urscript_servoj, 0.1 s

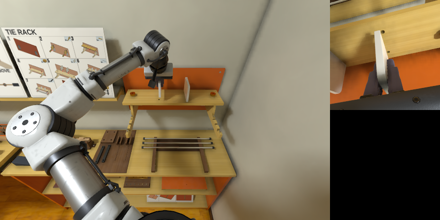R joints -57 105 68 102 -87 -87 -48, 805 24 441, 51 -1 -86, 1 100 0, 10. Torso joints 684. Base. Head 0 39. Camera 256 0 730, 78 0 -63, 0 -100 0
servoj([-0.9951, 1.8309, 1.1826, 1.7877, -1.5199, -1.5242, -0.8398])
rq_move(232)
set_torso([0.684])
set_base([0.000, 0.000, 0.0000])
set_head([0.0002, 0.6822])

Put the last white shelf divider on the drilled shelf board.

servoj([-0.9904, 1.8118, 1.2020, 1.7703, -1.4961, -1.5083, -0.8203])
rq_move(255)
